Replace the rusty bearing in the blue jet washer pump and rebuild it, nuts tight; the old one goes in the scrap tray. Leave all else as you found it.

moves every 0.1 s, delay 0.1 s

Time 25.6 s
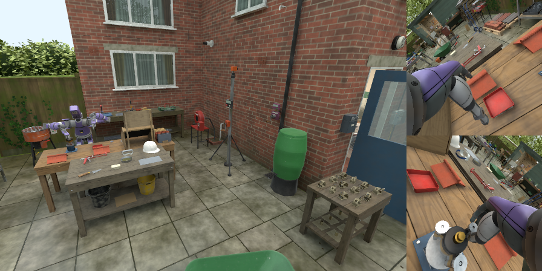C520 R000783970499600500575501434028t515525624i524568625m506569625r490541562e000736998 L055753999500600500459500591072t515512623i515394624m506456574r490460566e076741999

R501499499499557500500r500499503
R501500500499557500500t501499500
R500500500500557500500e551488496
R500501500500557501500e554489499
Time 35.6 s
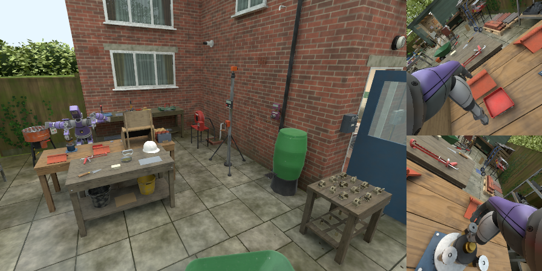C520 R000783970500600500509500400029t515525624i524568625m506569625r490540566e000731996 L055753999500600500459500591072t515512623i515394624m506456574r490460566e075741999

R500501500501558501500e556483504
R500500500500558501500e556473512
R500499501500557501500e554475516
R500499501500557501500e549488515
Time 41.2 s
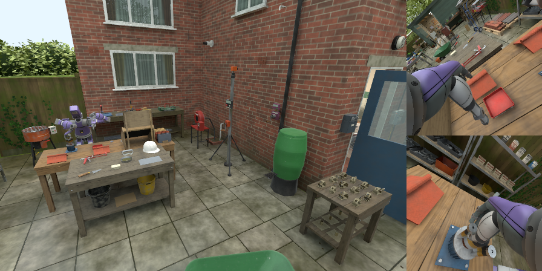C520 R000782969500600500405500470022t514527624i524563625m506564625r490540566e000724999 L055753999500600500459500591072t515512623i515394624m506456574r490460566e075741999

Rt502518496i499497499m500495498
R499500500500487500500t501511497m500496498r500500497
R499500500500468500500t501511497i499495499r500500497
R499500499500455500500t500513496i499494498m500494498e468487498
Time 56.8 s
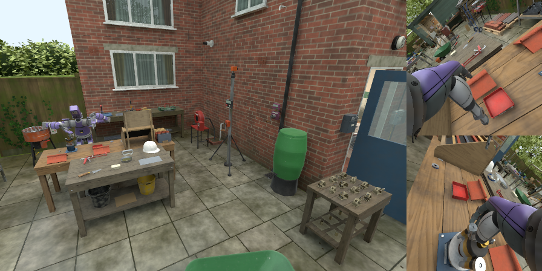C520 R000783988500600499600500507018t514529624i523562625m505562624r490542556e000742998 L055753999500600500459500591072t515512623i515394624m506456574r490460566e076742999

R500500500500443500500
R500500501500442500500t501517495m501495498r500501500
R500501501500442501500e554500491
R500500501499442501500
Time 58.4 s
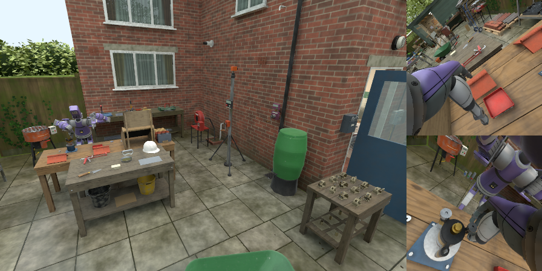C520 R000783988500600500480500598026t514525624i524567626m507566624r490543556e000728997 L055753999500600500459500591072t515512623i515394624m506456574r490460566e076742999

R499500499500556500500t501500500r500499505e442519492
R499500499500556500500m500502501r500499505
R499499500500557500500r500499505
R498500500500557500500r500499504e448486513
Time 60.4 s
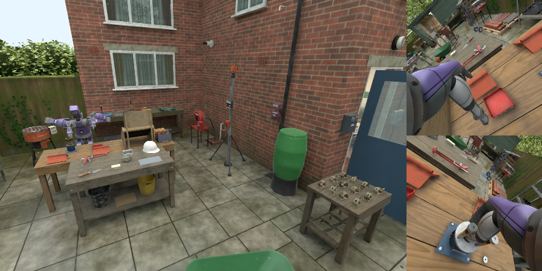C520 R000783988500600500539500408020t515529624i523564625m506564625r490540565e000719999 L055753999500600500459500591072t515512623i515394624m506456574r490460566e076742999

R500500500500470500500t502517495i499491498m499492498r500500497
R500500500500454500500i499492498r500500497
R500500500500451500500t502515496i499493498m500493498
R500500500500453500500t502516495i499492497m500493497r500500497
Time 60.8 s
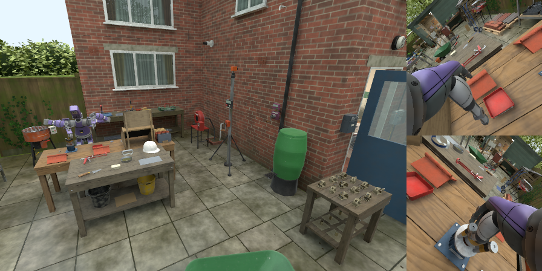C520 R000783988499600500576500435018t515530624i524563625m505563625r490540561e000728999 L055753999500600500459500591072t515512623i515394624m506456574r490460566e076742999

R500500500500454499500
R500500500500456499500t501517495r500501497e498529493
R501500500500454500500e508538488
R501500500500450500500e521537486 Le500500500
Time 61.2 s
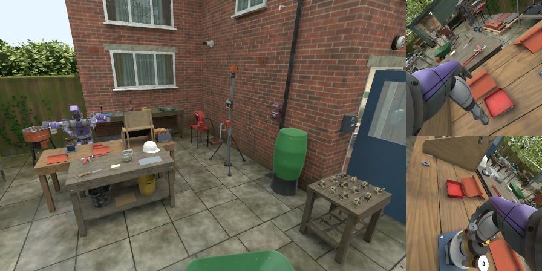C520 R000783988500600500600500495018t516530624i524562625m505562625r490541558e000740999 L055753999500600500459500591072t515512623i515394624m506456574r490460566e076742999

R500500500500445500500r500501499
R500500500500443500500
R501500501500443500500e550505489
R501500501500443500500t499516495r499501499
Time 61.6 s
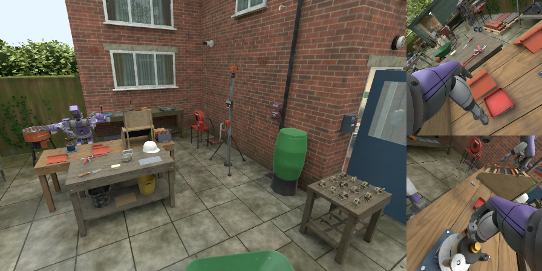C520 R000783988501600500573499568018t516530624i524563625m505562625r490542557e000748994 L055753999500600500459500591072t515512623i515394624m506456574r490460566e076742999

R501500501499443501500e557495496
R501500501499442501500e555491501
R500500501499444501500e549482505
R501500501499444501500e544467510 Le499500500
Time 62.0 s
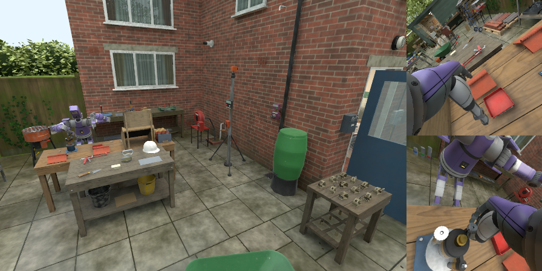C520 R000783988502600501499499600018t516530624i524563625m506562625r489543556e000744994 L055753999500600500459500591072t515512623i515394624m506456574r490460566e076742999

R501500501498444501500t499512497i499494499m500496499e540452517
R500499501498444501500t500503499i500498500m500499500e536452520
R500499500498454502500t500499500i500501500m500501500e526465518
R499500500499493502500t499498500m500501500e509484508
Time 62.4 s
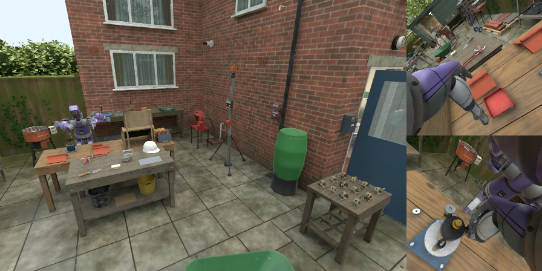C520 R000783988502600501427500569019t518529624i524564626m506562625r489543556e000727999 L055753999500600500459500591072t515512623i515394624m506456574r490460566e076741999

R499500499499534501500t499498500i500501500m500502500
R498500499499552501500t499498500i500502500m500503500e477502492
R499500500500556501500t500497500i500503500m500504500
R499500500500557501500e454509489
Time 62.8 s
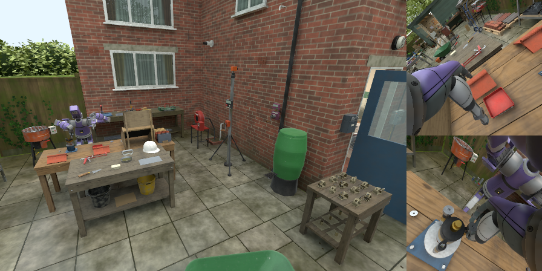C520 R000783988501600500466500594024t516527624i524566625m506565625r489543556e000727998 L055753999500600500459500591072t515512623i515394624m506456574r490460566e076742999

R499500500500556500500t499499500m500502500r500499504e446518488
R499500499500556500500i499501500m500502500r501498506e441517494
R499499499500556500500t499500500r501497507
R499499500500557500500m501501500r500499505e446492509
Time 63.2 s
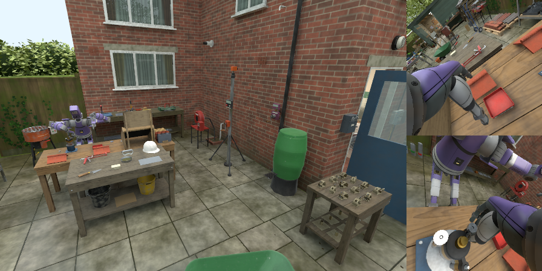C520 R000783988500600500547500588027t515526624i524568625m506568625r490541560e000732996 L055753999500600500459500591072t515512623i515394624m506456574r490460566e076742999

R498500500499556500500r500500503
R499500500499554499500t500499500r500500502e459489514
R500500501499551499500
R500500501500544499500r500500501e483473517
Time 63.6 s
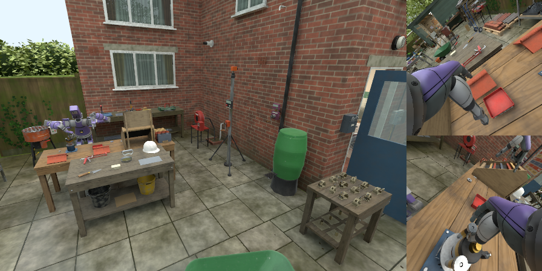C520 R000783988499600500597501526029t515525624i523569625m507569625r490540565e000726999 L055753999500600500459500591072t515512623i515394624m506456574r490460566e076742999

R500499501500538499500r500500501
R499499501500536500500e501469516
R499500501500536500500e505478511
R500501500500536500500e507490503
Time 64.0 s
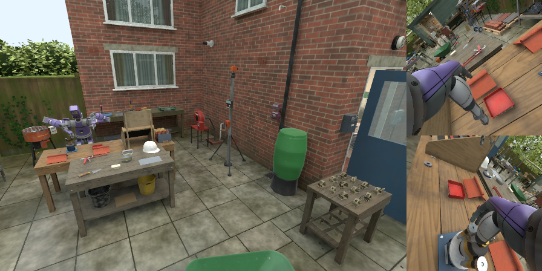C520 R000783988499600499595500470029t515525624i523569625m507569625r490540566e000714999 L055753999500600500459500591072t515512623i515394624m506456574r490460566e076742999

R501500500500537500500t500501500i500499500e509500496
R501500500500542500500t500505500i500495500m500496500e516507490
R501500499500550500500e527513484
R501499499499540499500t500505500i500495500m500495500e526512486
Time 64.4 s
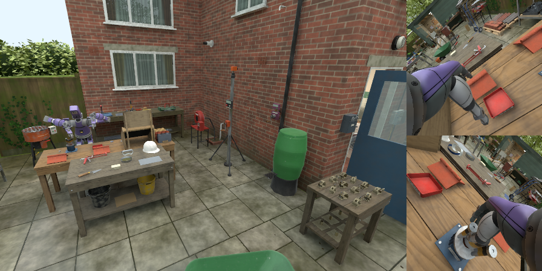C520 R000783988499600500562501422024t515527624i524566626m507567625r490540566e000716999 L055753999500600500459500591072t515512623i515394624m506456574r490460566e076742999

R500500500499520500500t500499500i500499500m500495500
R500500500500505500500t500502500i500499500m500499500
Rt501509498i500496499m499497499r500500499
Rt502514496i499494498m499496497r500500497
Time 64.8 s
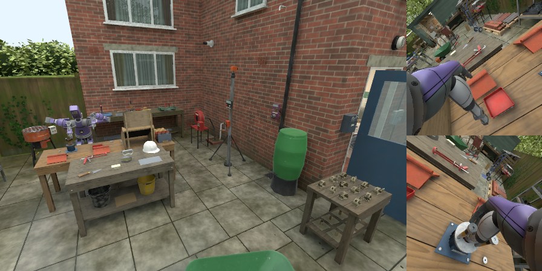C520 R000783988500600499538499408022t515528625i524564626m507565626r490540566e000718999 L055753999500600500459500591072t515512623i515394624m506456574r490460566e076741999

R500501501500485501500t501511497i499495498m500496498e484518495
R500500500501463501500t501511497i499495498m500495498r500500497e467538493
R499500499501452500500i499494498r500500497
R499500499500451499500t501512497m500494498
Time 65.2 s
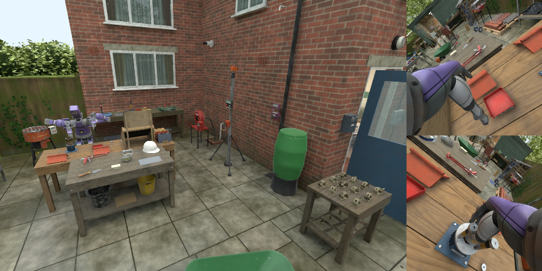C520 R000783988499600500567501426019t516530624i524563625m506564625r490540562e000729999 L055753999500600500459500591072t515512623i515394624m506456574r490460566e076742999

R500500500500453499500t500513496i499493498m500494498r500500497
R500500499500455499500t500515495i499492498m500493497r500501497
R501500499500455499500t500516495e503525493
R501500499500452500500r500501498e513533488
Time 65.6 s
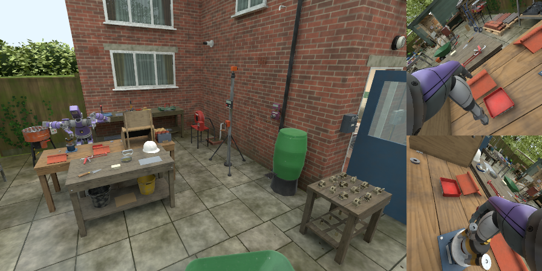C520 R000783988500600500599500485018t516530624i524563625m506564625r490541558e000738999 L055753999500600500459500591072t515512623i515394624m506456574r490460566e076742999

R501500499500447500500t499516495r500501498
R501500500500444500500
R501500500500443500500e545508488
R501500500500442500500m500494498r500501499
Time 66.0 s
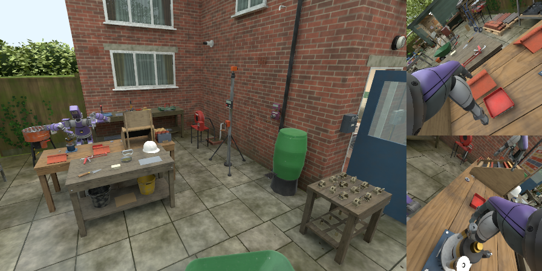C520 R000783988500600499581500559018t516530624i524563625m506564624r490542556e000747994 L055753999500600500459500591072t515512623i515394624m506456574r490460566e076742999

R501500500500443500500e554497494
R501500500500443501500
R502500501499443501500e553489503
R502500501499443501500e550477507 Le500500501
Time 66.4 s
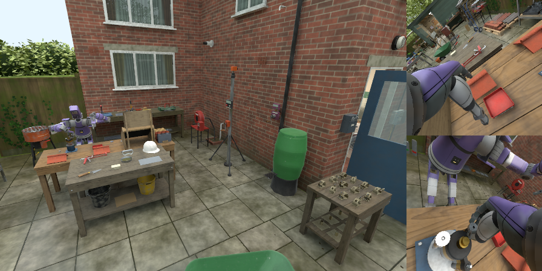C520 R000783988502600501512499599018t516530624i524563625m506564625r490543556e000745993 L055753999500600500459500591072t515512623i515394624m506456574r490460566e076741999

R502500502499444501500t498515495e544461513
R501499502499445501500t499508498i499496499m500497499e540453518
R501499501499443501500t500501500i499500500m500501500e534456521
R501499501499468501500t500499500i500501500e519474514
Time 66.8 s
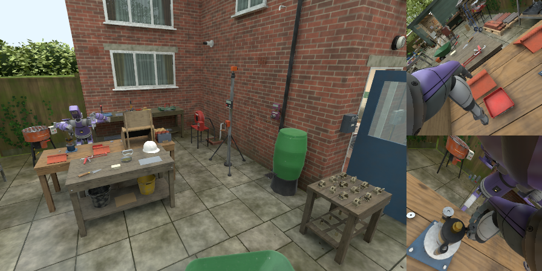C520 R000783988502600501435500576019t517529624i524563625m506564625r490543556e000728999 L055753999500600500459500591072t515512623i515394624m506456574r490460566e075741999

R500500501499513501500t499499500i500501500m500502500
R499500500499544501500t499499500i500501500m500503500e484500495
R499500499500555501500t499498500i500502500m500503500
R499499500500557501500e462506489
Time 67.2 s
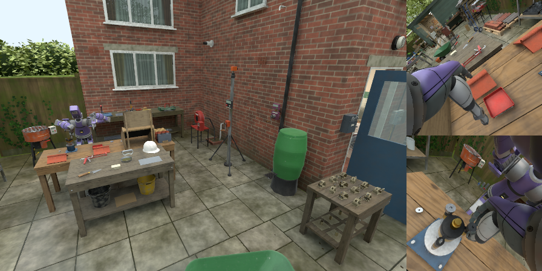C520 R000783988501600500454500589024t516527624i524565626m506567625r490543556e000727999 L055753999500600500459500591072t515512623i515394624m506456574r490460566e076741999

R499500500500557501500e450512489
R499500499500556500500e443518491
R499499499500556500500i500502500r500499503
R499499500500558500500m500501501r500499505
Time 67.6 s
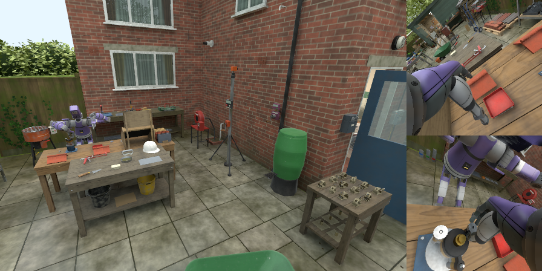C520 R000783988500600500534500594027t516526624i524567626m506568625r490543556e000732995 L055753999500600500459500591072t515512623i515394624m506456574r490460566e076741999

R499499501500558500500t500499500r500499505
R499500501500555499500m500501500r500499505
R500500500499552499500r500499504
R500500500499548499500r500499504
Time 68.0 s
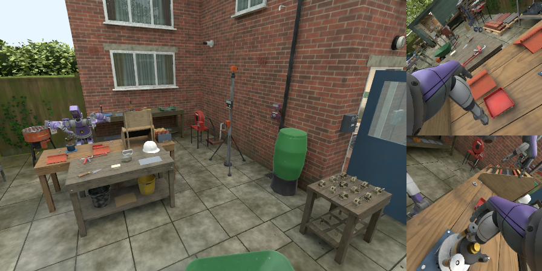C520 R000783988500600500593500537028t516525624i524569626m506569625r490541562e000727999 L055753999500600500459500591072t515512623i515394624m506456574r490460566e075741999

R500499501500542499500
R500499501500538500500r500500502
R500500501500536500500r500500501e505470514
R500500500500535500500e506482508
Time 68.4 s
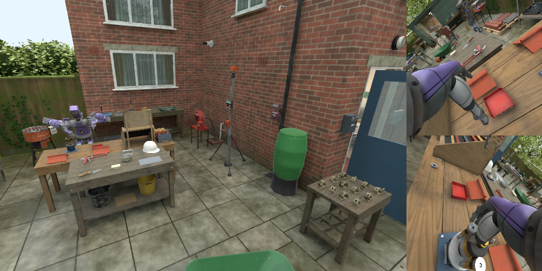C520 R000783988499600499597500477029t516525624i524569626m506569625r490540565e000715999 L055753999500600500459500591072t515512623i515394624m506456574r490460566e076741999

R500500500500536500500e507493501
R500500500500538500500t499503500i499496500m500498500e511503494
R501500500500545500500t499505500i499494500m500496500e519510487
R501500499500549499500t500505500i500494500e529514484
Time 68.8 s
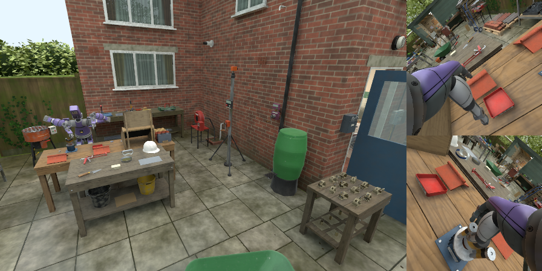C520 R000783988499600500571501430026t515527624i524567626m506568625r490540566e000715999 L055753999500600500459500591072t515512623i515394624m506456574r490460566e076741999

R501499499499534499500t500505500i500499499m500496500e523511488
Rt501500500m500496501
Ri500501500m500496501
Rt502508498i500495500m500498499
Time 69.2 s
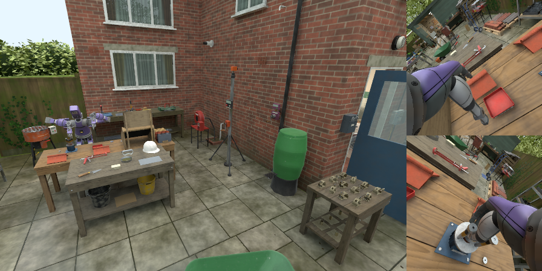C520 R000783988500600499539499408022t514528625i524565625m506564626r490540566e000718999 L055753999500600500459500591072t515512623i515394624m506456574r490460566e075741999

R501501501501496500500t501514496i499492499m500496497r500500497
R501501501501477500500t501510498i499495499m500498498e478526494
R500501500501457500500t501511497m500497498r500500497e464540494
R499500499500450500500t502512497i499495498m500495498r500500497
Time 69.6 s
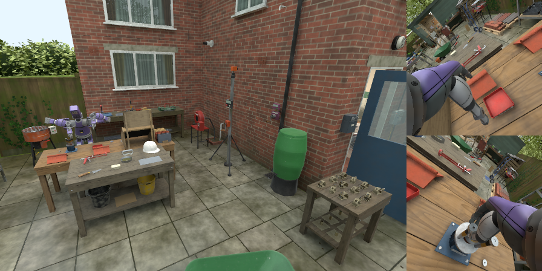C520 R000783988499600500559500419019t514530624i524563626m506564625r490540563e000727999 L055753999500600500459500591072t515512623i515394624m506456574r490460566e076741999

R500500500500453500500t502513496i499494498
R501500500500454500500t501514496i499492498m500494498r500500497
R500500500500455499500t501516495r500501497
R501500500500453499500t501517495i499492498m499493498e506530491
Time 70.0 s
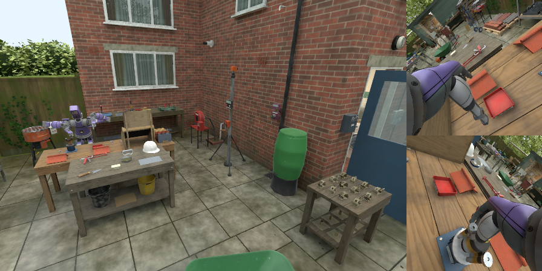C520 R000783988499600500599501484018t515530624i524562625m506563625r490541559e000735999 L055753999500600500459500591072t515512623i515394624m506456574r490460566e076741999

R501500500500450500500r500501497
R501500500500445500500m500494497r500501498
R501500500500443500500
R501500500500443500500
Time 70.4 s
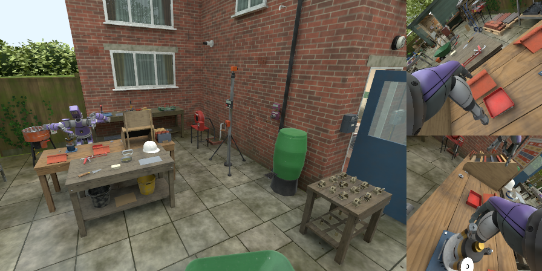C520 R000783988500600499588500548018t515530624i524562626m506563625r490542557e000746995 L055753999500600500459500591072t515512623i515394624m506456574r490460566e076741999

R501500500500443500500e552502492
R501500501500442500500
R501500501499443501500e555494500
R501500501499443501500e553484504
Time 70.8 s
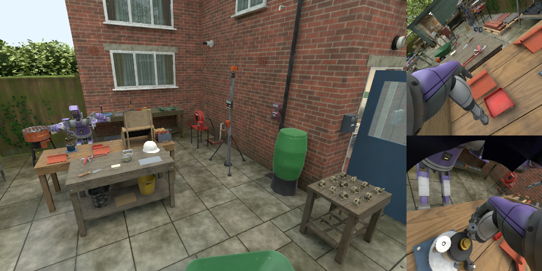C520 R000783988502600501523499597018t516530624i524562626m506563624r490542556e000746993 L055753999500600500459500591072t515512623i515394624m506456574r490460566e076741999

R501500501498444501500t499517495m500495498r500501499e546470509 Le500500501
R501500501498445501500t499514496i499493498m500496499e540458515
R500500501498445501500t499505499i499497500m500498500r499500500e536452520
R500500500499448502500t500499500i500501500m500501500r500499501e528460521
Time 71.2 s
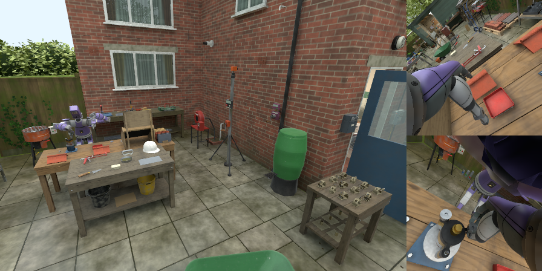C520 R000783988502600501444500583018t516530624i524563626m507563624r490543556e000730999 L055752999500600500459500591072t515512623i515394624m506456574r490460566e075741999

R500500500499486502500
R500500500499528501500t499498500i500501500m500502500e494496499
R498500499499551501500t499498500i499501500m500503500
R498499499500555501500t500496500i499503500m500504500
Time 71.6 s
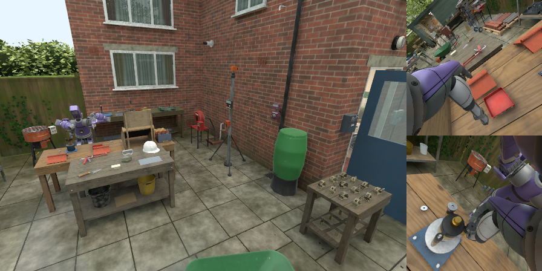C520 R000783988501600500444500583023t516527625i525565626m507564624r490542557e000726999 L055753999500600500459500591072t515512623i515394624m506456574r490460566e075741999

R499500500500556500500m500502500e456509488
R499500500500557500500t500499499i500504499m500501500r500499502e445515489
R499500500500556500500t499500500i500502500m500501501r500499505e444517492
R499499499500556500500i500501500r500499505
